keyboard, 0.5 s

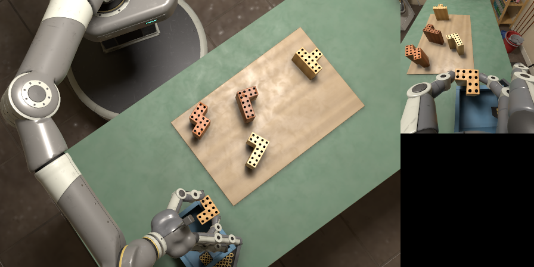R 3 1205 -20, 63 66 42, 55 0 -83, 48, tips 0 -38 176, 30 106 172, 0 34 178, -30 106 172. Base. Camera 1355, -1 99 14, 100 1 0

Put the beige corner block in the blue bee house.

> a21 f12 s25 q3 x15
